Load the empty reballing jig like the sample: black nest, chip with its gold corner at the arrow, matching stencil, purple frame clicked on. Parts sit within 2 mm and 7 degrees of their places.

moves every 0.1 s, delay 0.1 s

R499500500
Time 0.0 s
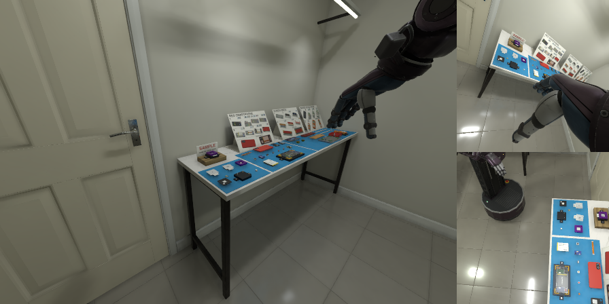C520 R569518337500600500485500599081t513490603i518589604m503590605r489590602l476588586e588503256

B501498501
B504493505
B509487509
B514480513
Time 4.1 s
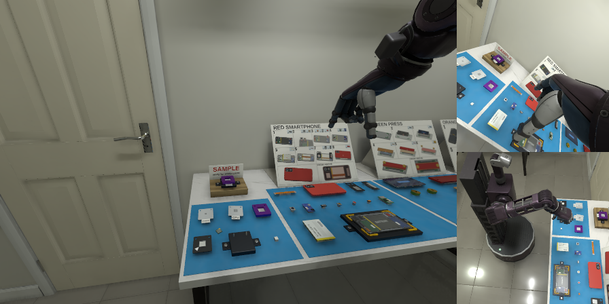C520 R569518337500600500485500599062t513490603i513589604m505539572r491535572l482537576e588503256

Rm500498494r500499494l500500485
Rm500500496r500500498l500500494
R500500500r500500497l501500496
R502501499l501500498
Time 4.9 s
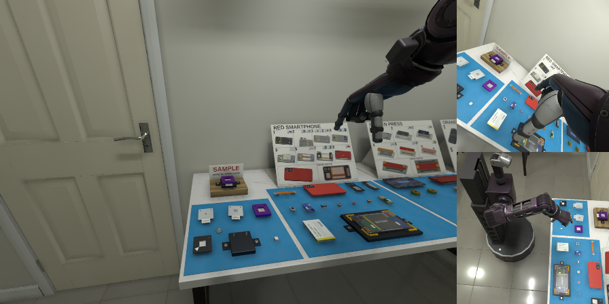C520 R573520337496600501487498599061t513489603i513589604m505537563r492534556l482533550e591505255

R526520497502503507500
R526525498503503509500e530532493
R525531499503503511500e533540494
R521537501503502512500e532545496
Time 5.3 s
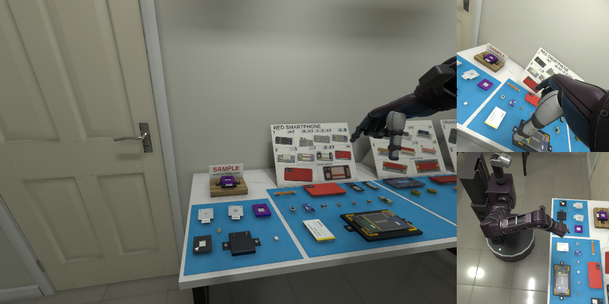C520 R584530336484599506492493599061t513489603i513589604m505537563r492534556l482533550e602514252

R513541503504500512500e529550498
R504544506504498513500e526557502
R493545508505496513500
R481548511505493513500
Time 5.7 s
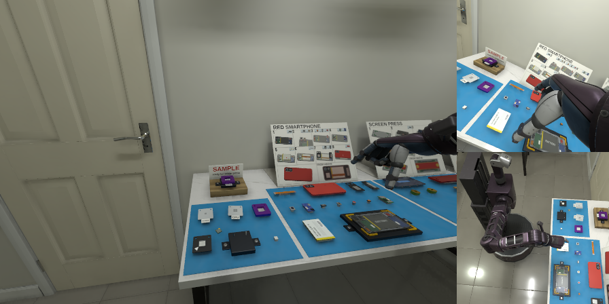C520 R588547338466593511493486599061t513489603i513589604m505537563r492534556l482533550e614535251

R468548512505489510500
R453547512506485505500
R438544512508479499500e490560537
R426537509510475493500e481556548
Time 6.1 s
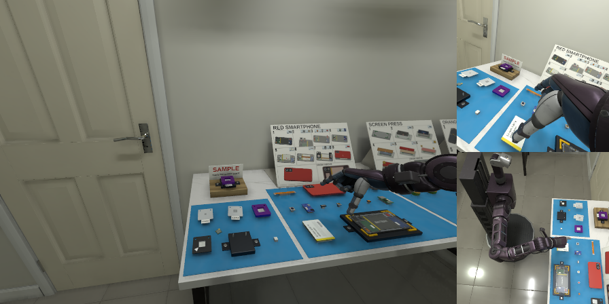C520 R572568343454588511478476595061t513489603i513589604m505537563r492534556l482533550e618561257

R418526507512472488500e474541552
R415516501515471485500e471521550
R415507495518470484500e469508548
R417501488520470483500e465500547
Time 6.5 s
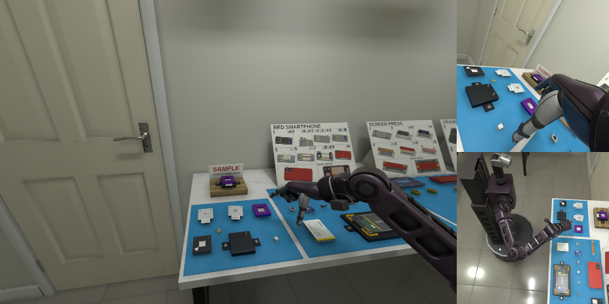C521 R539577345466593511438468571061t513489603i513589604m505537563r492534556l482533550e608578278

R424496484521472482500e463493544
R429493480523473482500e463486540
R436493477523475483500e464480534
R445493476522477484500e467478528
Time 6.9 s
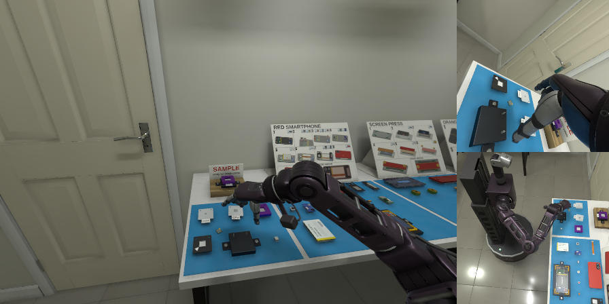C521 R508576338483594531408473530061t513489603i513589604m505537563r492534556l482533550e592576297

R456494477520481485500e470476522
R464495479519483486500e475477517
R472496481516486489500e479480513
R478498485512489491500e483484509
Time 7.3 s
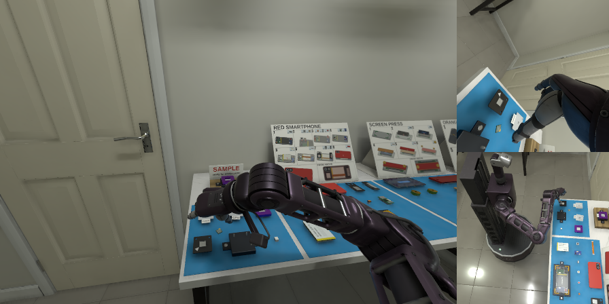C521 R490573330491584553400490498061t513489603i513589604m505537563r492534556l482533550e579566308

R484499489509492493500e488487506
R491499493506495496500e492492503
R496499496e498498501
Re499499500
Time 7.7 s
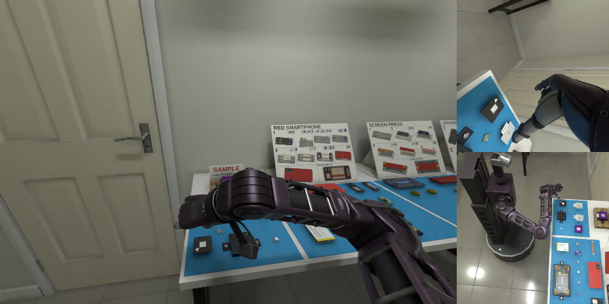C521 R485573326492578562401500487061t513489603i513589604m505537563r492534556l482533550e573561310

R499500499500500500500
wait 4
R499500499
hold
hold
R499508502t500507501i500492500e504498498
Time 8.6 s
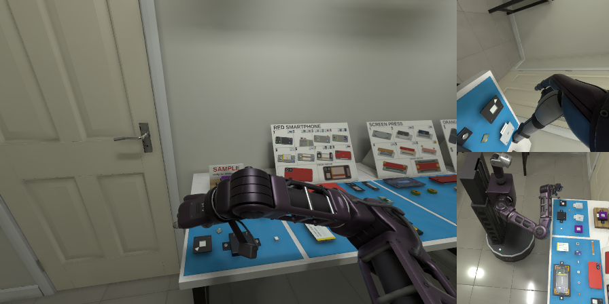C521 R485573326492578562401500487061t513489603i513589604m505537563r492534556l482533550e573560311

R498517506t500511498i500485493e507499497
R498524510t500512494i500491496
R498527511t500506494i500496494
R498526510t500504494i500499497
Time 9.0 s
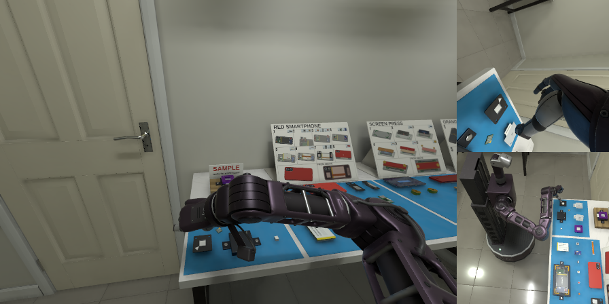C520 R484578329492578562401500487043t513501602i513575600m505537563r492534556l482533550e575560310

R498521507t500503500i500496498m500500499l500500499
R498511503t500501498i500499499m501500500
hold
R499500499
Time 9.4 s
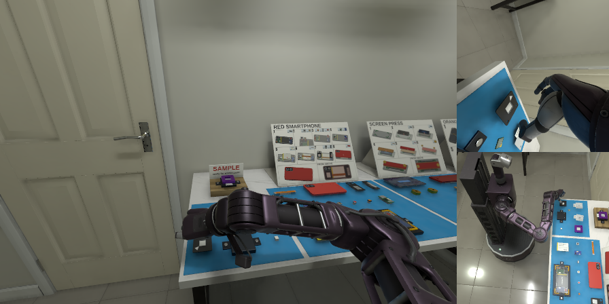C521 R484587332492578562401500487038t513505598i513573597m505537562r492534555l482533550e575566310

Rl500500501
Rm499500500
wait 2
R501507504
R502516508
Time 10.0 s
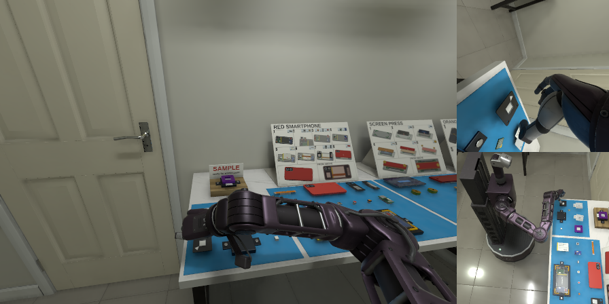C520 R484587332491578562401500487038t513504596i513574597m505537563r492534555l482533550e575566310

R503523510501499500500
R503525509
R502520506
R501514502
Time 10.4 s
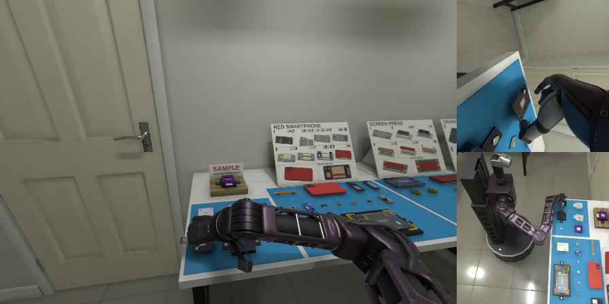C521 R485597336491577563401500486038t513504596i513574597m505537563r492534555l482533550e577572308

hold
R499502498
hold
hold
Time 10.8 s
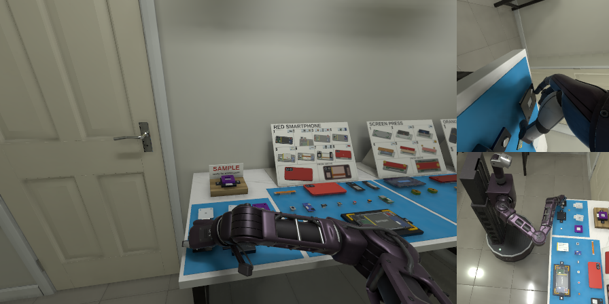C521 R485599337491577563401500486038t513504596i513574597m505537563r492534555l482533550e577574308

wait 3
Rt500505495i500496495
hold
Rt500504496i500496496
Rt500505498i500496498
Ri500496499
Rt501505500i501495500
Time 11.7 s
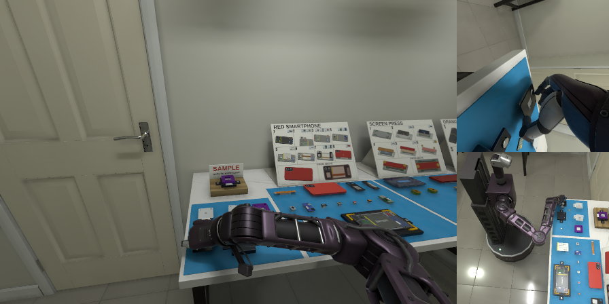C521 R485599337491577563401500486029t513510591i513568592m505537563r492534555l482533550e577574308

Rt500503499i500497499l500500499
Rt500507499i501492498m500500498r500500498l500500498
Rt500511498i502488497m500500497l501500498
Rt500511498r500500497l501500498
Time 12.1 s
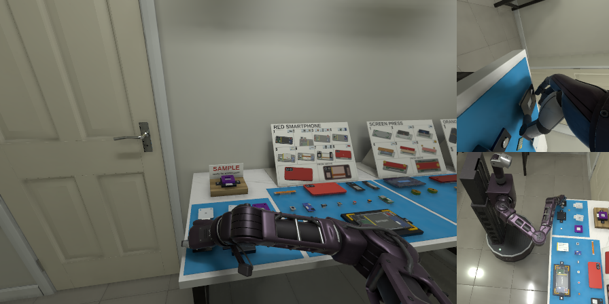C521 R485599337491577563401500486028t513512591i513569592m505537562r492534555l482533549e577574308

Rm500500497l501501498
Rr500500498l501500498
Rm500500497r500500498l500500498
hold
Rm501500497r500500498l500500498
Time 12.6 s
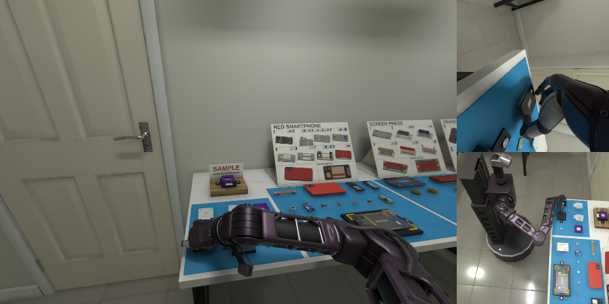C520 R485599337491577563401500486028t513512591i513568592m505537557r492533551l482533546e577574308

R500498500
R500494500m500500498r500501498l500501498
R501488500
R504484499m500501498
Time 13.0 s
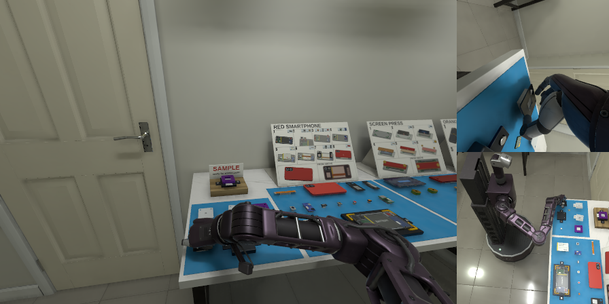C521 R486597337491577563401500486028t513512592i513568592m505537554r492534549l482534544e577573308

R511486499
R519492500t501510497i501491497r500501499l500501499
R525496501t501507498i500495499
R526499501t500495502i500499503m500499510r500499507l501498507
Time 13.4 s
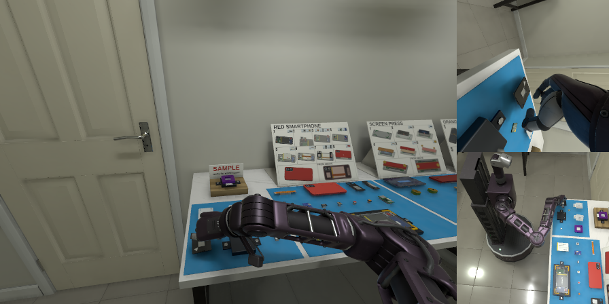C521 R492593337491577563401500486011t514523589i515556588m506538553r492535548l482535543e582570306

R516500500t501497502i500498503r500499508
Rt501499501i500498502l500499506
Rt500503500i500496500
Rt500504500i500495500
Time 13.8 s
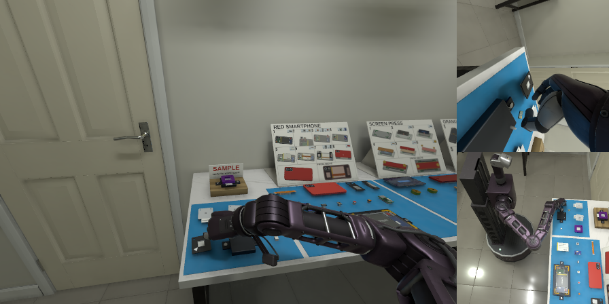C520 R497593337491577563401500486010t515522590i515553591m506537562r492534555l482533550e588570302

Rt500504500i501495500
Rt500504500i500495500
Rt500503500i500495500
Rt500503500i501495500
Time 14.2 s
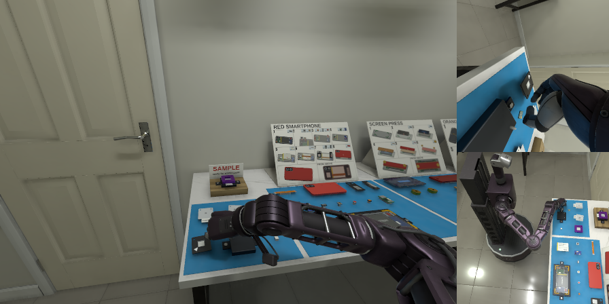C521 R497593337491577563401500486002t514527590i515547592m506537563r492534556l482533550e588570302

Rt500503500i501496500
Rt500504500
R497499499500499500500t500492500i498514500
R491499498500498500500t498482502i496526500
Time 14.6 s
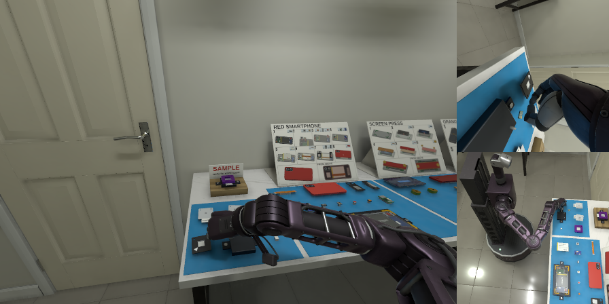C520 R497593337491577563401500486000t515530590i516543592m506537563r492534556l482533550e588570302

R483498498500496500500t498478505i496528505
R475498498500495500500
R472498497500494499500t500490503i500508503
R477498497500495499500t500495501
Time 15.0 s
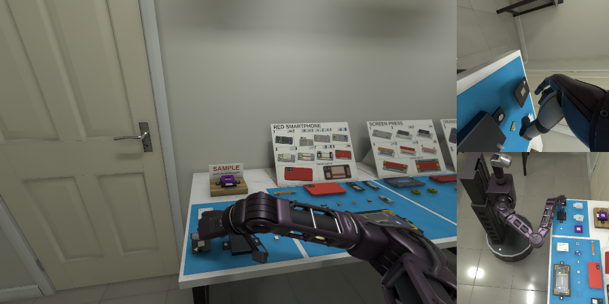C521 R490592337487577562402500480034t513508595i512573597m506537563r492534556l482533550e583570305

R484498498500496500500
hold
hold
hold
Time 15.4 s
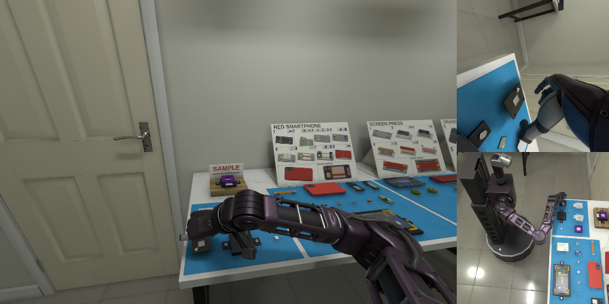C521 R484592336485578561403500475038t513505596i513574597m506537563r492534556l482533550e577570308

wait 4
R499509499
R499517498
R500518498
R500514499
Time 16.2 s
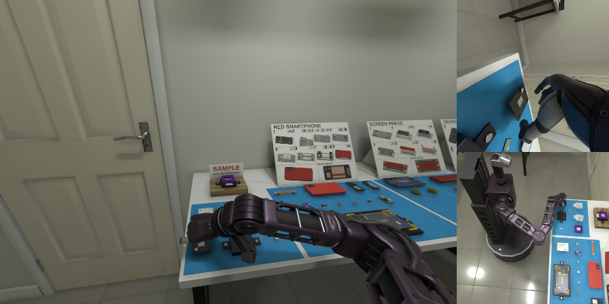C521 R484595336485578561403500475038t513505596i513574597m506537563r492534556l482533550e577572308

R499508499
hold
hold
hold
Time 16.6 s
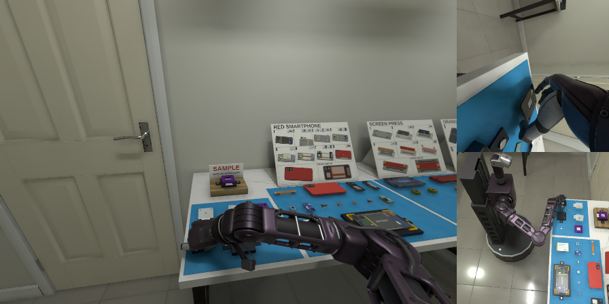C521 R484599336484577561403500475038t513505596i513574597m506537563r492534556l482533550e578574307

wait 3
Rt500505495i500495495
hold
Rt500504496i500496496
Rt500505498i500496498
hold
Rt500504500i500498500
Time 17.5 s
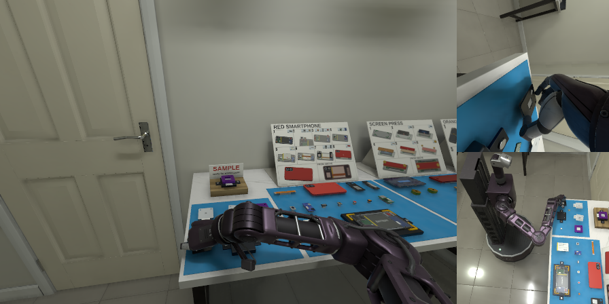C521 R484599336484577561403500475029t513511591i513568591m506537563r492534556l482533550e578574308

Rt500504499i500495499m500500499r500500499l500500499
Rt500508499i501491498m500500497r500500497l501500498
Rt501511498i502487497
Rm500500497l501500498
Rm500500497r500500498l500500498
Rr500500498l500500498
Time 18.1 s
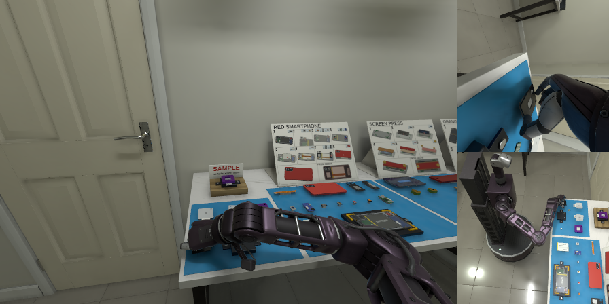C520 R484599336484577561403500475028t513512591i513568592m506537559r492534553l483533548e578574308

Rm500500497r500500498l500500498
hold
Rm500500498r500500498l500501498
R499499500m500500498r500500498
R499496500
R499493499m500501498r500501498l500501498
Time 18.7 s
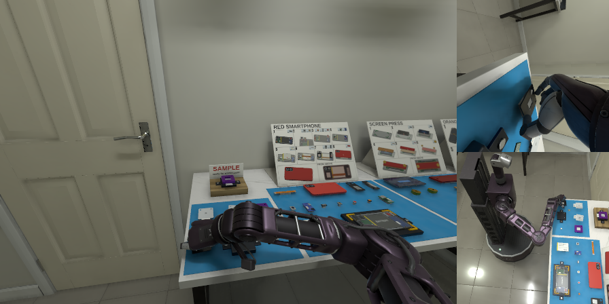C521 R484599336485578561403500475028t513512592i513568592m506537555r492534549l482534544e578574308

R500491499500501500500
R501489499
R504488499500501500500
R508490500500501500500r499501499
